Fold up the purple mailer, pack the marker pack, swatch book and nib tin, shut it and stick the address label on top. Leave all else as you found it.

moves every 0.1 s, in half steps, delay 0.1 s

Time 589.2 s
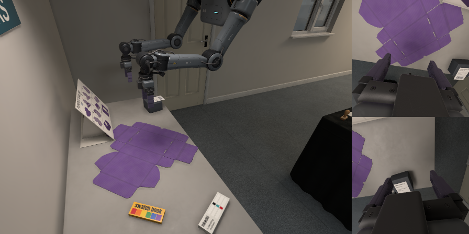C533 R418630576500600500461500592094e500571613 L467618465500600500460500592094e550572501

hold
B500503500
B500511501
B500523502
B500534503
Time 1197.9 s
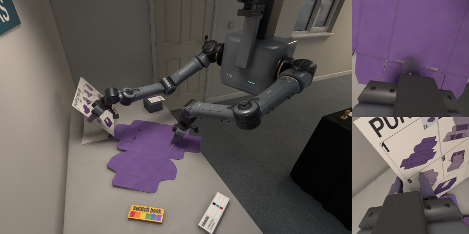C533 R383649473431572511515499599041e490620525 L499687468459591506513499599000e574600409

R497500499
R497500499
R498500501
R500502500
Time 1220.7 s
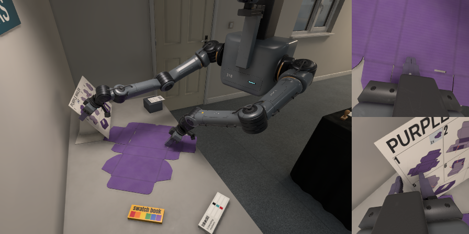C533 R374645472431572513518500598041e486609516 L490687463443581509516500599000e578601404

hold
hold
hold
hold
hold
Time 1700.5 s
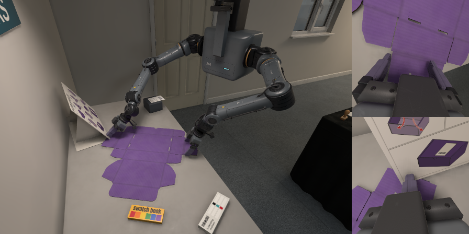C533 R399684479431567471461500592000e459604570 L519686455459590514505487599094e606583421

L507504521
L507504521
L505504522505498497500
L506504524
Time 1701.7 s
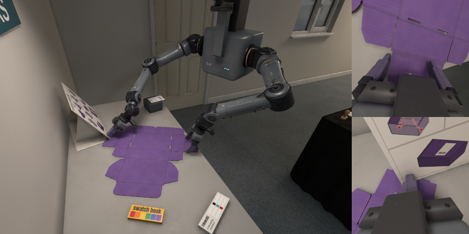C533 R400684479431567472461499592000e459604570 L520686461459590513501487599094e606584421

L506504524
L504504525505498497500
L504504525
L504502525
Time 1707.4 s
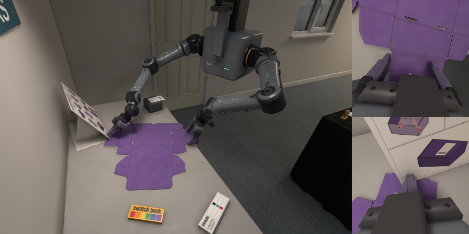C533 R399684479431567471461499592000e459604570 L523686477458590509495487599094e600589423

L501502524
L501502524
L501502522
L501504522506500499500
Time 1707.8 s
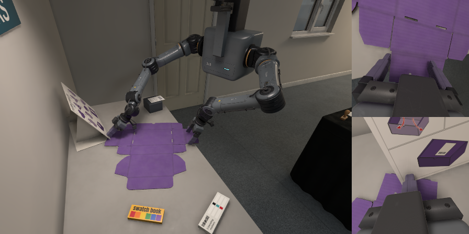C533 R399684479431567471461499592000e459604570 L523686479458590509494488599094e599588423

L501504522
L501502524
L501502524509500500500
R491504491 L501502522
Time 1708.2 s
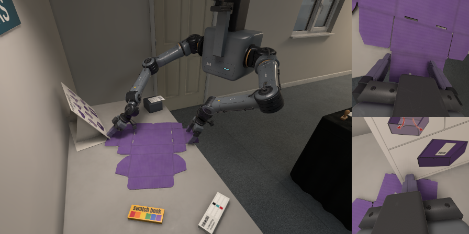C533 R399684479431567471461499592000e459604570 L523686480458591508494488599094e598589424

L501502522
hold
hold
hold
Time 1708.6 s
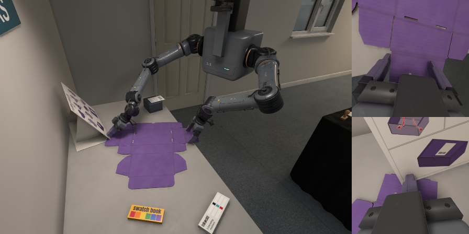C533 R399684479431567471461500592000e459604570 L524686481458590508493488599094e598589424

hold
L500502518
L501502520
L501502522
L501502522506500499500
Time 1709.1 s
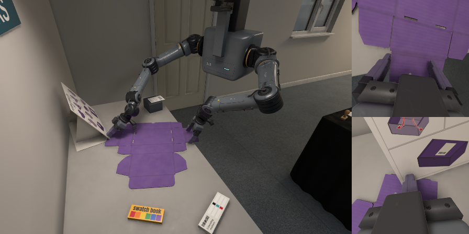C533 R399684479431567471461500592000e459604570 L524686482458590508493488599094e598589424

L501502522
L499502519
L498502517507500501500
L496502518
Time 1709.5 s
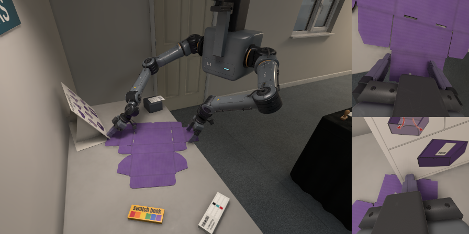C533 R399684479431567471461500592000e459604570 L524686483458591508492488599094e597590424

L496502518
L497502520
L498502522
L498502522
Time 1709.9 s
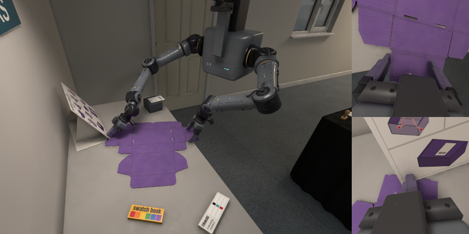C533 R399684479431567471461500592000e459604570 L524686484458591508492488599094e596590425

L497502520507500501500
L497502520
L497502520
L497502520
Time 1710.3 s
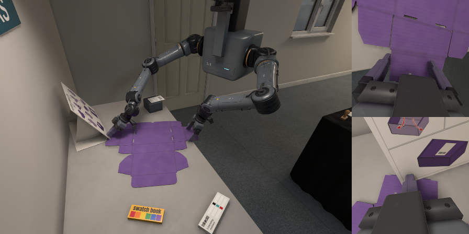C533 R399684479431567471461500592000e459604570 L524686486458590508491487599094e596591425

hold
L496502518
L496502518506500499500
L497502520
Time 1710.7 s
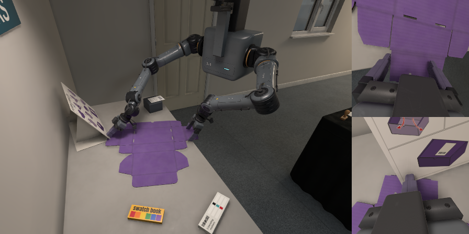C533 R399684479431567471461500592000e459604570 L524686487458590508491487599094e595591425

hold
L499502519
L499502519
L497502520
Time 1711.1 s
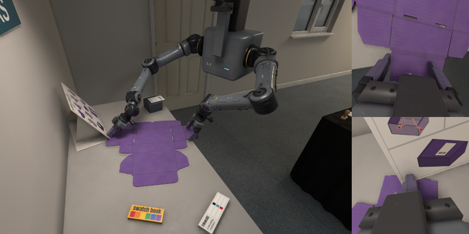C533 R399684479431567471461500592000e459604570 L524686488459591507490487599094e594591426

L496502518
L496502518
hold
hold
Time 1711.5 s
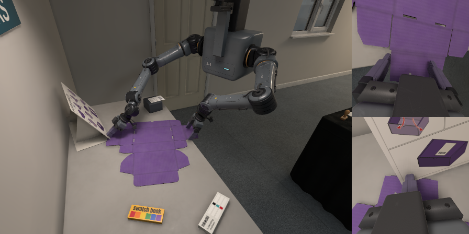C533 R399684479431567471461500592000e459604570 L524686489459591507490487599094e593592426

L498502513505500502500
hold
hold
L497502511
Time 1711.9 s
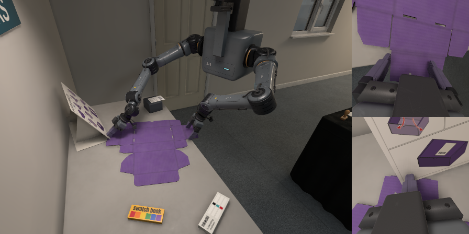C533 R399684479431567471461500592000e459604570 L524686490458590507489487599094e593592426

L498502513
L498502513
L496502514
L497502515
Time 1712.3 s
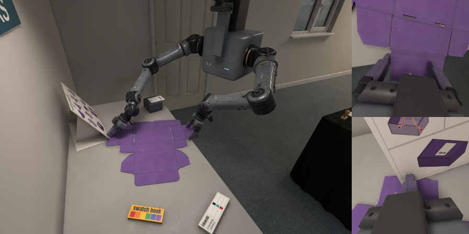C533 R399684479431567471461500592000e459604570 L524686490458590507489487599094e592592426

L497502515
L497502515506500499500
L494500514
L494500514
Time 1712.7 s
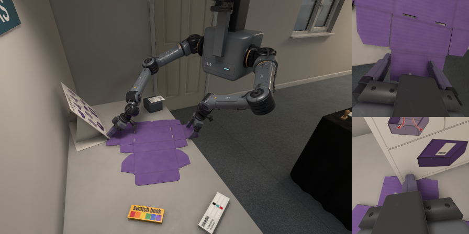C533 R399684479431567471461500592000e459604570 L525686491458591507489487599094e592593427

L495500516
L495500516
L495498516505502502500
L495498516
